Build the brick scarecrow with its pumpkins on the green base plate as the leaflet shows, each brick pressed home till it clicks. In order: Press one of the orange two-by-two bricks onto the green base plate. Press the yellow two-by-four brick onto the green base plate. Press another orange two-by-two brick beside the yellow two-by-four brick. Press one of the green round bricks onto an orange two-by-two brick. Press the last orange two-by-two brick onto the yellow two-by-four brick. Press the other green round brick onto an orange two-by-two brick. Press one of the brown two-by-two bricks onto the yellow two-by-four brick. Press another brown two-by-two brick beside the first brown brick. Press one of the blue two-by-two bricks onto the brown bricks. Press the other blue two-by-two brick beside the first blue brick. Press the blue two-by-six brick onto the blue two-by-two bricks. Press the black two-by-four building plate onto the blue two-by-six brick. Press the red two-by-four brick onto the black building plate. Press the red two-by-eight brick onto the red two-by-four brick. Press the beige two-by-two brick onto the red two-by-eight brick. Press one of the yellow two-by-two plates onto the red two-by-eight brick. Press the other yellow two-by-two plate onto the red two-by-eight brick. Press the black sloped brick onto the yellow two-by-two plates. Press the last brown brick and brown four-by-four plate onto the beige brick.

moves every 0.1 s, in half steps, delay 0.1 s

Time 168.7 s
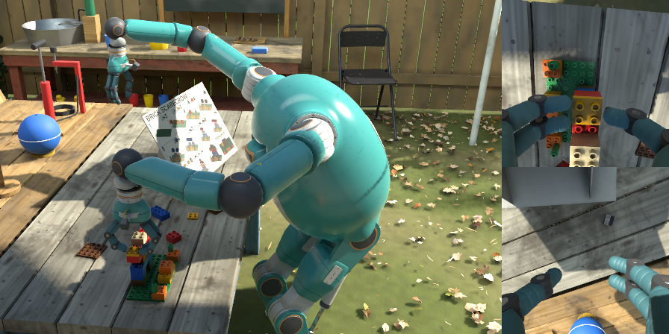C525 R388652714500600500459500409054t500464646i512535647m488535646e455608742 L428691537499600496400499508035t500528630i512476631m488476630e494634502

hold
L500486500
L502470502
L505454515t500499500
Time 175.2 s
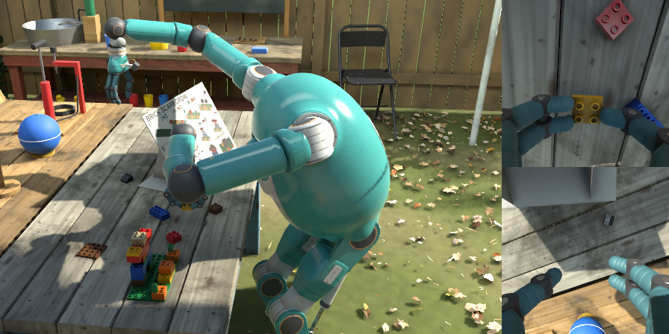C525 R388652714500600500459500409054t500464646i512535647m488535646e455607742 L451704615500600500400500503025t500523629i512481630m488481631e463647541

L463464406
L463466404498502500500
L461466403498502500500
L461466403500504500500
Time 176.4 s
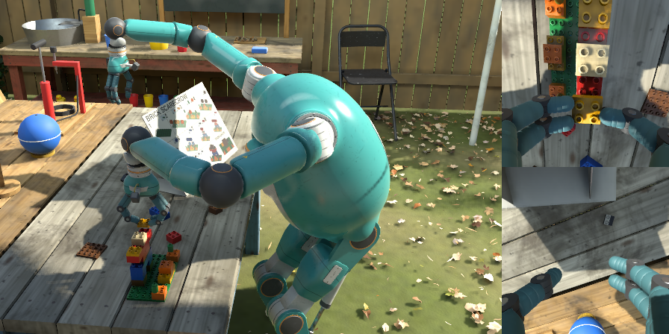C525 R388652714500600500459500409054t500464646i512535647m488535646e455607742 L430686562501600500400501508025t500523629i512481630m488481631e484633510

hold
hold
hold
L500512500500502500500
L500522500
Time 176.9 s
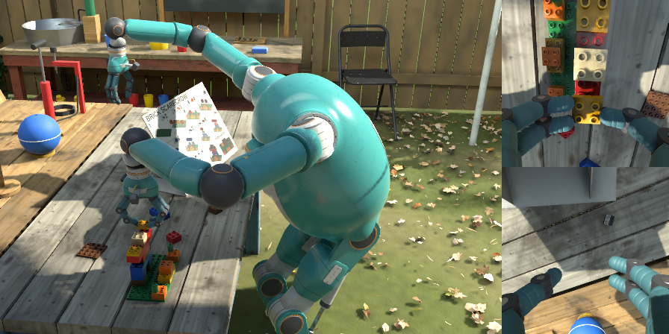C525 R388652714500600500459500409054t500464646i512535647m488535646e455607742 L430687561500600500400500508025t500523629i512481630m488481631e484633510

L500520500
L500512500
L500510500
L502510500
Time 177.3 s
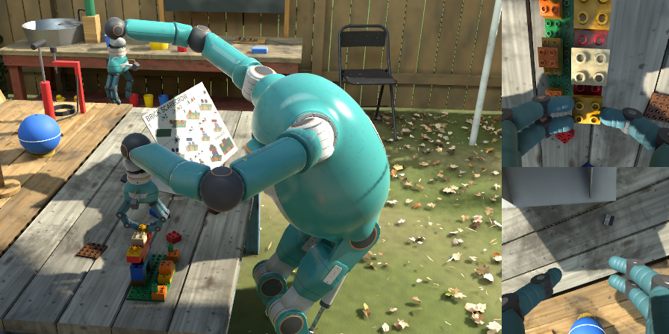C525 R388652714500600500459500409054t500464646i512535647m488535646e455607742 L430690561500600500400500509025t500523629i512481630m488481631e484634509

hold
hold
L500514500
L500520500
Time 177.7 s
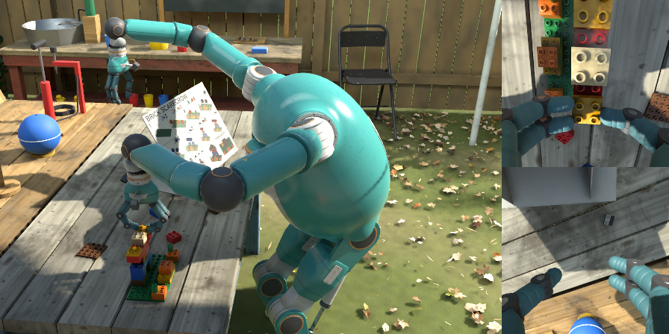C525 R388652714500600500459500409054t500464646i512535647m488535646e455607742 L430691561500600500400500509025t500523629i512481630m488481630e484635509

L502520500
hold
hold
L500506500t500494498i500504499m500505499
L500500500t500498500i500501500m500502500
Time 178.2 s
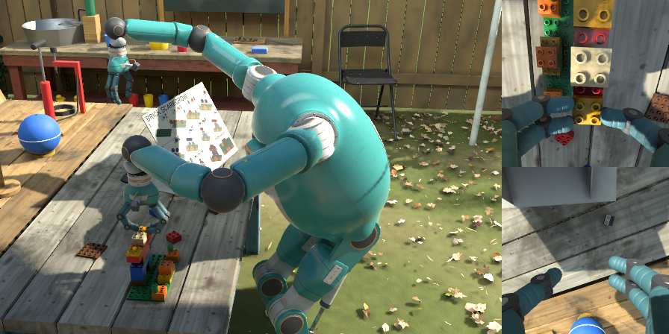C525 R388652714500600500459500409054t500464646i512535647m488535646e455607742 L430692561500600500400500509025t500524629i512481629m488481629e484635509

L500498500t500501500i500499500m500499500
Lt500503500i500498500m500498500
Lt500504500i500496500m500496500
Lt500506500i500492500m500491500
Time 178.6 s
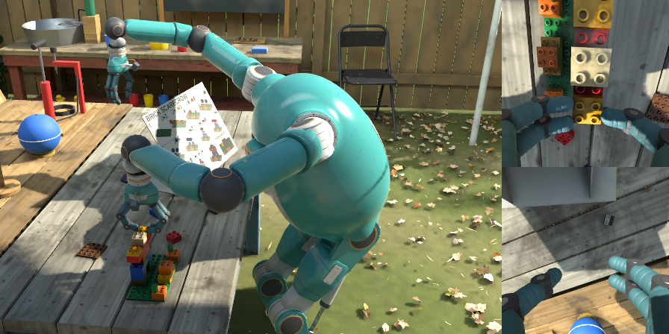C525 R388652714500600500459500409054t500464646i512535647m488535646e455607742 L430691561500600500400500509028t500525629i512480630m488480630e484635509

Li500492500
Li500494501
Lm500497501
hold
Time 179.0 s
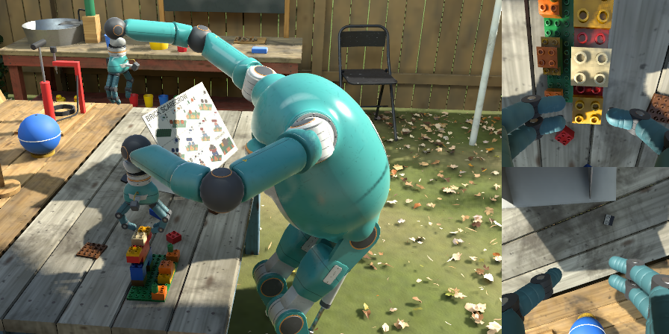C525 R388652714500600500459500409054t500464646i512535647m488535646e455607742 L430691561500600500400500509042t500530629i512471630m488472630e484635509

R500502498500502500500t500506500i500494500m500495501 L500498500
R501506492500506500500t500512500i500488500m500488501 L500486500
R503512486500510500500t500512500i500487500m500488500 L501472496
R502520476500516500500t500513500i500487500m500487500 L503456486
R504526468500524500500t500513500i500487500m500487500 L506450469
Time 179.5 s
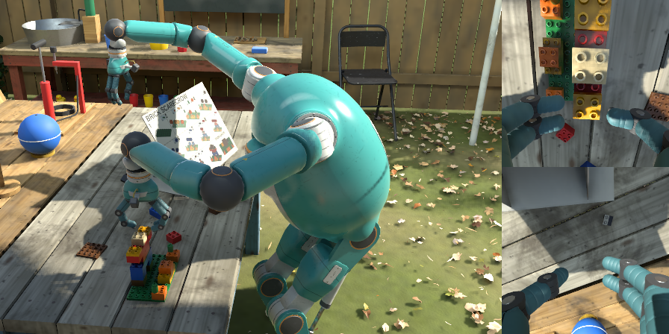C525 R388653712500600500456500410035t500474646i512525647m488526647e455607742 L430688561500600500400500509042t500531629i512471631m488471631e484634509

R505532460500530500500t500507500i500495500m500494500 L509460439
R506538454500534500500t500509496i500492497m500492497 L516476413
R506542454500536500500t500504500i500495500m500495500 L518494402
R506542458498536500500t500508497i500493498m500493498 L519506400
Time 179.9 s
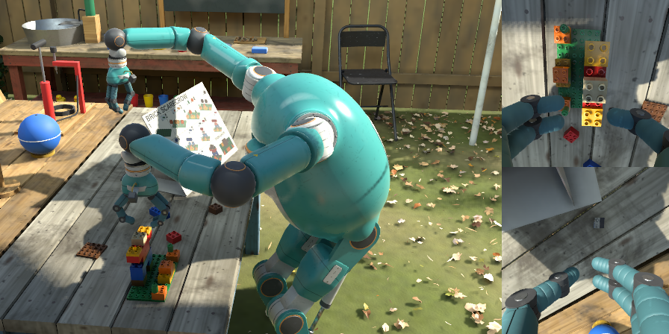C525 R390660704500600500438500422012t500485645i512515647m488515646e453608741 L432680549500600500400500509042t500531629i512471631m488471631e492629504

R503546462498536500500t500497502i500501501m500501501 L516512401
R503550464500536500500t500502499i500497499m500497499 L518512402
R504554470500536500500t500510496i500492497m500492497 L518512402e553484479
R505554474500536500500t500500501i500499500m500500501 L518510406
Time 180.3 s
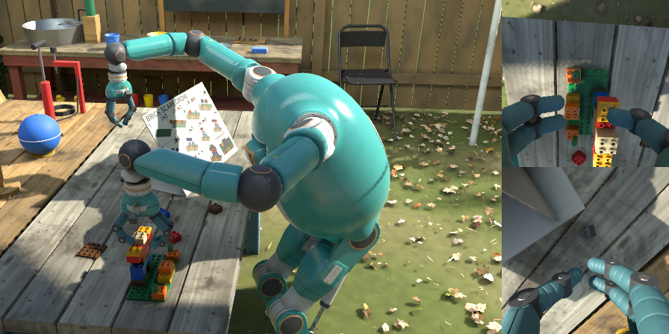C525 R391670695500600500419500441005t500488645i512511646m488511646e450611739 L436682527500600501400500509042t500531629i512471631m488471631e505627497

R504556480498534500500t500496502i500503501 L515508417
R501564484498532500500i500505502 L512510433498500500500
R500576488500522500500e489514492 L507506452
R500586492500512500500 L506504471
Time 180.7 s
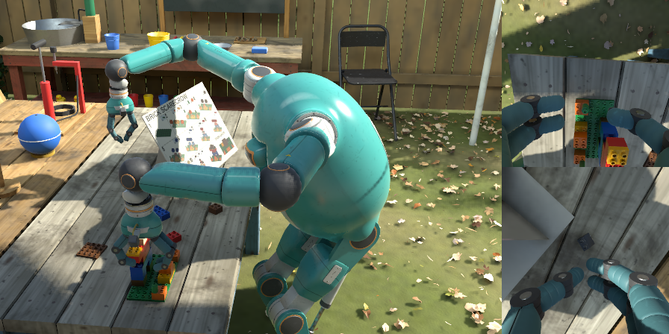C525 R391682691500600500407500464004t500489645i512510646m488510647e448614738 L440684509500600501400500509042t500531629i512471631m488471631e513625494

R499580496 L503502486
R500570500
R500550502
R500532500
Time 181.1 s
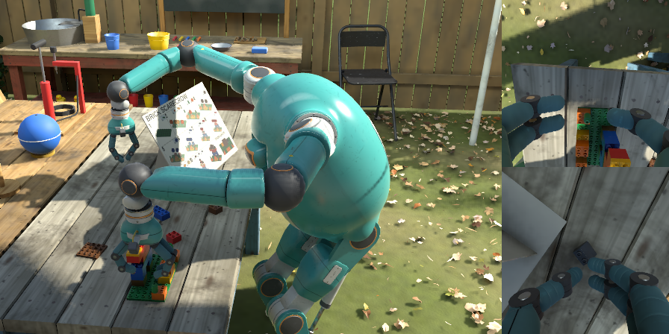C525 R392700690500600500405500469006t500488645i512511646m488511647e445619736 L440684505500600500400500509042t500531629i512471631m488471631e514625494

hold
hold
hold
R500500500
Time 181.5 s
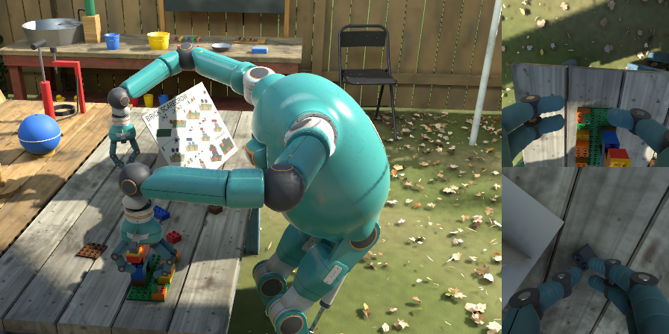C525 R392704690500600500405500469006t500488645i512511646m488511647e445621736 L440684505500600500400500509042t500531629i512471631m488471631e514625494

R500504500
R500520500
R500532500
R500536500
R500532500
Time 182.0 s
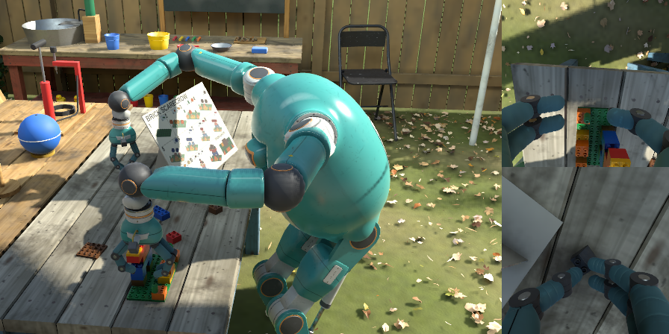C525 R392707690500600500405500469006t500488645i512511646m488511647e444622735 L440684505500600500400500509042t500531629i512471631m488471631e514625494

R500520500
R500510500
hold
hold
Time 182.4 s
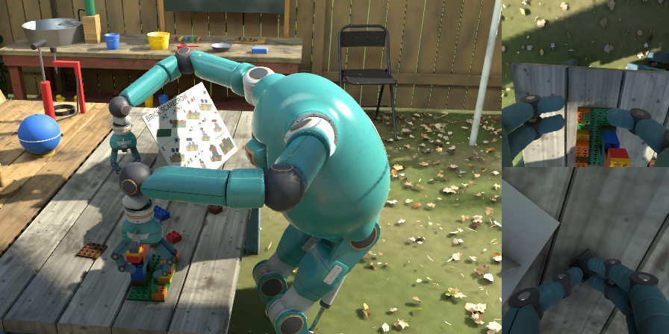C525 R392711690500600500405500469005t500488645i512511646m488511647e443624735 L441684505500600500400500509042t500531629i512471631m488471631e514625494

Rt500499501
R498504500
R498502500
R494502501t500499501
R487502504
R481502505t500500501
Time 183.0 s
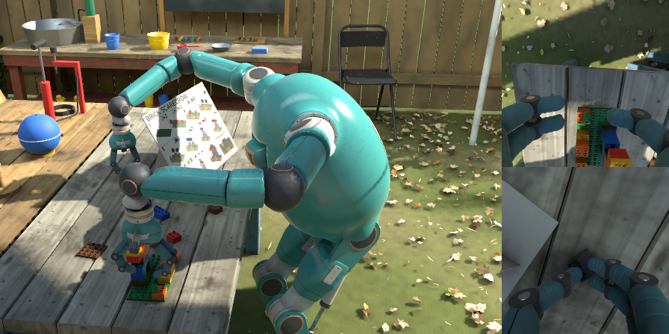C525 R391711690500600500405500469006t500487646i512511646m488511647e443624734 L440684505500600500400500509042t500531629i512471631m488471631e514625494

R479502504
R481502505
R483500505
R487500504
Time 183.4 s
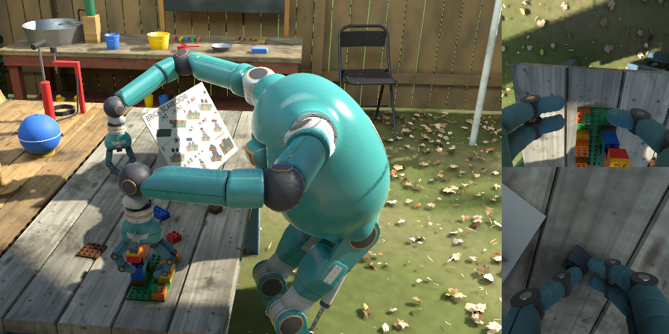C525 R387711691500600500405500469006t500487646i512511646m488511647e442625733 L440684505500600500400500509042t500531629i512471631m488471631e514625494

Rt500501499
R498500500
hold
hold
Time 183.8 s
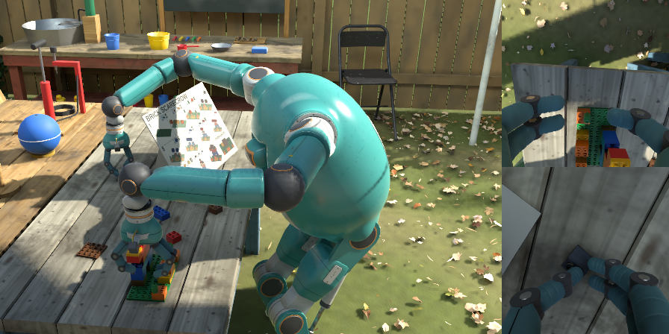C525 R385712691500600500405500469005t500488646i512511646m488511647e441626732 L440684505500600500400500509042t500531629i512471631m488471631e514625494

R500492500
R500486500
R500478500
R500476500
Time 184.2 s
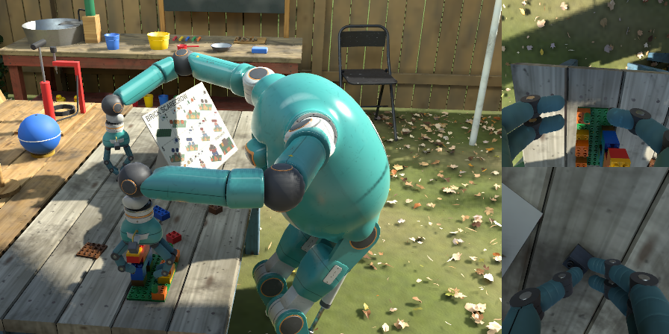C525 R385710691500600500405500469005t500488645i512511646m488511647e441625732 L440684505500600500400500509042t500531629i512471631m488471631e514625494

R500484500
hold
L500500500
hold
R500498500t500495500i500504500m500504500
R500488500t500487500i500512500m500513500
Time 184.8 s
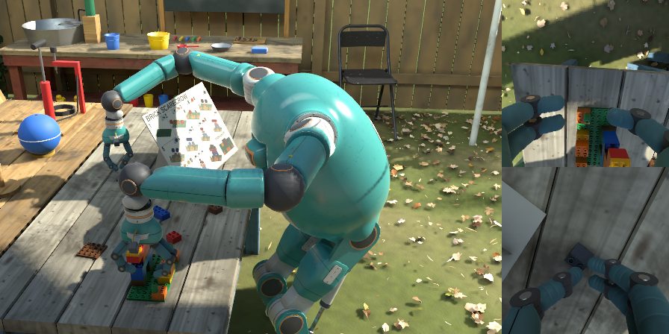C525 R385707691500600500405500469005t500488645i512511646m488511647e442624733 L440684505500600500400500509042t500531629i512471631m488471631e514625494

R500472500t500480500i500520500m500520500
R502450500t500480500i500520500m500520500
R502436500500498500500t500487500
R500446500500486500500
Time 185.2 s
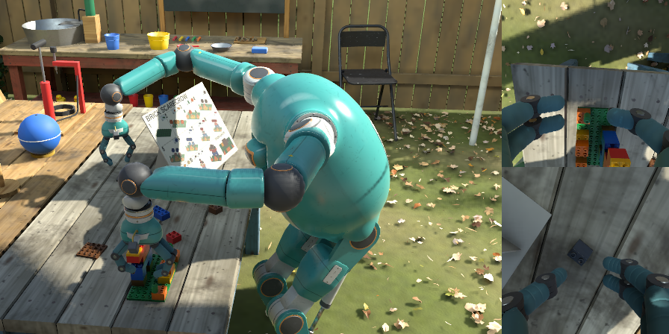C525 R385699691500600500405500469046t500467646i512531647m488530647e443622734 L440684505500600500400500509042t500531629i512471631m488471631e514625494

R500466500500472500500
R500480500500466500500
R500486500500464500500e504492499
R500488500500464500500e500490498
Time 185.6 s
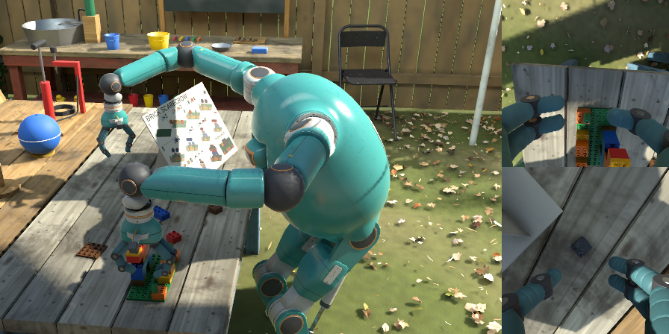C525 R386692691500600500413500450053t500464646i512535646m488535647e444619735 L440684505500600500400500509042t500531629i512471631m488471631e514625494

R500488500500464500500
R500486500500462500500
R500488500500462500500
R500486500500464502500
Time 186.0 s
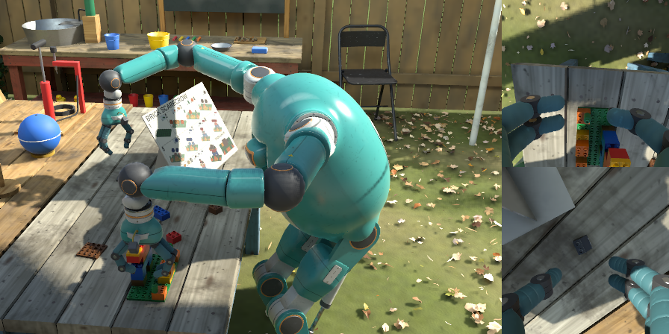C525 R386689691500600499431500428054t500464646i512535646m488535647e444618735 L440684505500600500400500509042t500531629i512471631m488471631e514625494

R500490500500464500500
R500494500500464500500
R500500500500464500500
R502508502502464500500
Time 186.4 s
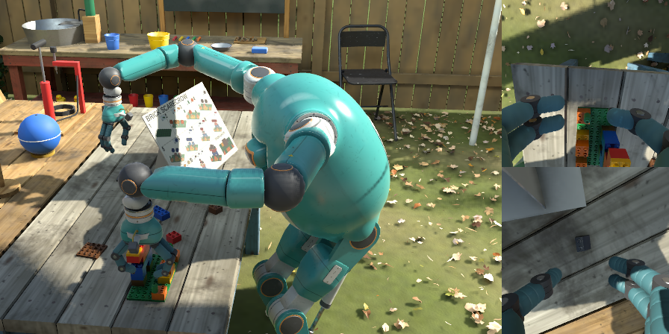C525 R385687691500600499453499412054t500464646i512535646m488535647e445618735 L440684505500600500400500509042t500531629i512471631m488471631e514625494

R502512502500462500500
R500512500500462500500
R498512500500464500500e498502500
R500514500500464500500e498500500
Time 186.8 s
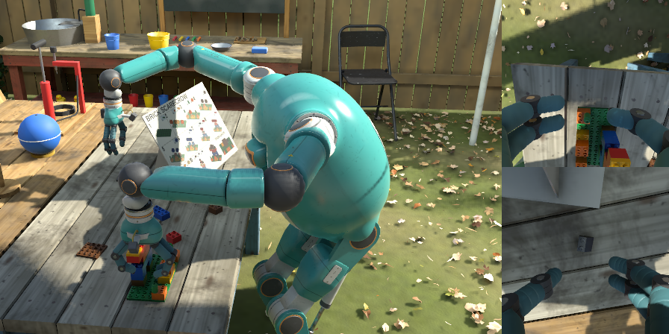C525 R386689691500600499479499402054t500464646i512535646m488535647e445619735 L440684505500600500400500509042t500531629i512471631m488471631e514625494

R500514500500464502500
R500514500500464500500
R500512500500464500500
R500512500500464500500
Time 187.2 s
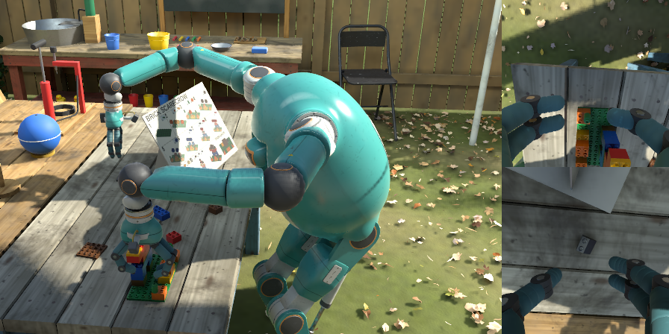C525 R386692691500600499507499400054t500464646i512535646m488535647e444620735 L440684505500600500400500509042t500531629i512471631m488471631e514625494

R500514500500462500500
R500514500500462500500
R500512500500464502500
R500512500500464502500e498502500
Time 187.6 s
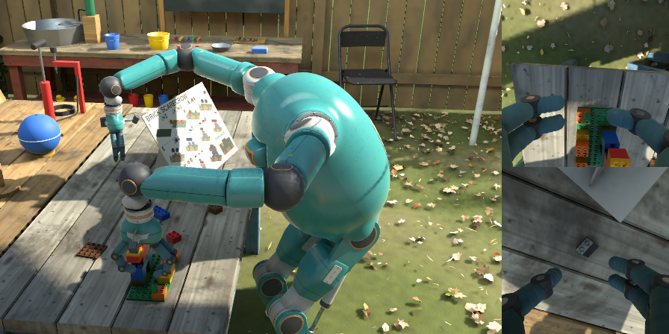C525 R386695691501600499534499406054t500464646i512535646m488535647e444621735 L440684505500600500400500509042t500531629i512471631m488471631e514625494

R500512500500464500500e498500498
R500512500500464500500e500502500
R498512500500464500500
R500516500500464500500
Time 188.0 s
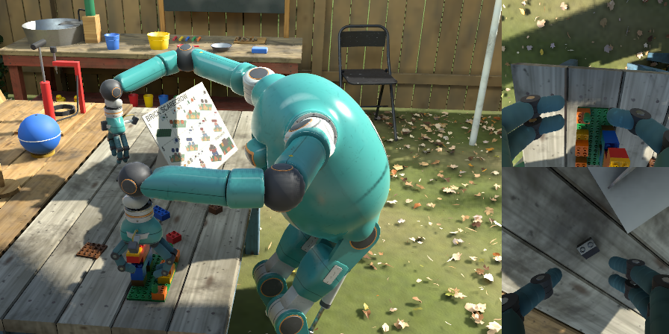C525 R386698691500600499559499419054t500464646i512535646m488535647e444622735 L440684505500600500400500509042t500531629i512471631m488471631e514625494

R500514500500466500500
R502530500500474500500
R500544500500484500500
R500542500
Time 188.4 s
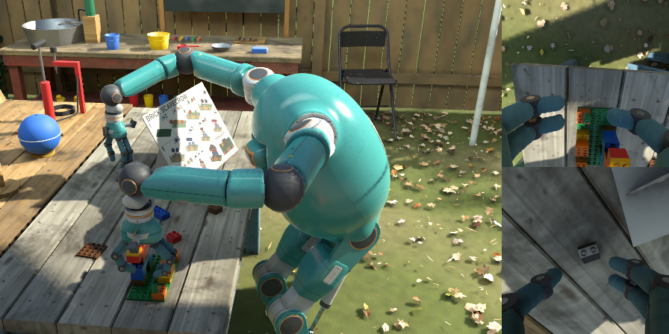C525 R386704691501600499576499435054t500464646i512535646m488535647e443625734 L440684505500600500400500509042t500531629i512471631m488471631e514625494

R500532500
R500518500
hold
hold
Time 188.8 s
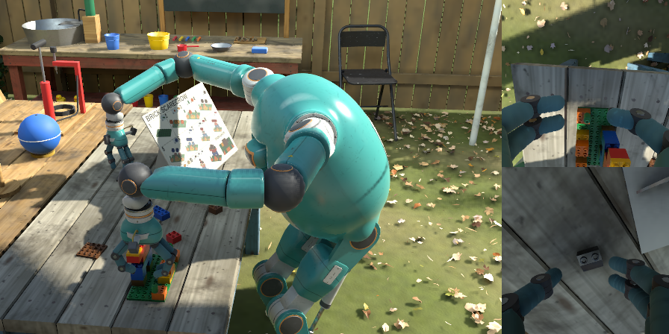C525 R386709691501600499576499435054t500464646i512535646m488535647e442627734 L440684505500600500400500509042t500531629i512471631m488471631e514625494

hold
R500500500500496500500
R502500498500490500500
R504500499500484500500
R506500499500478502500
